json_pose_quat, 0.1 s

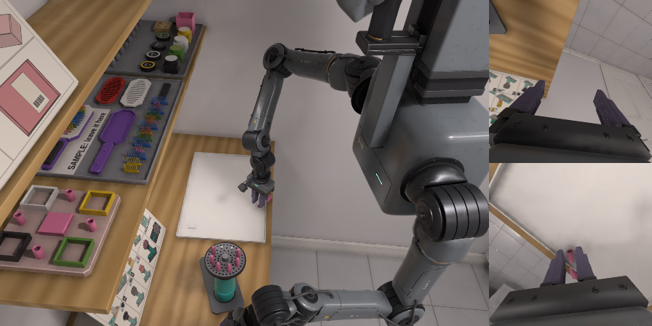R 296 -314 41, 0 0 -100, 71 -71 0, 23. L 478 301 204, 47 6 -88, -2 100 6, 94. Base. Camera 515 698 1175, -11 -73 -67, -99 12 4
{"right": {"position": [0.296, -0.314, 0.041], "rotation": [0.002, 0.924, 0.383, 0.001], "gripper": 0.023}, "left": {"position": [0.478, 0.301, 0.204], "rotation": [0.245, -0.001, 0.969, 0.031], "gripper": 0.094}, "base": [0.000, 0.000, 0.000]}

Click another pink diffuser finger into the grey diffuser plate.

{"right": {"position": [0.296, -0.315, 0.035]}}
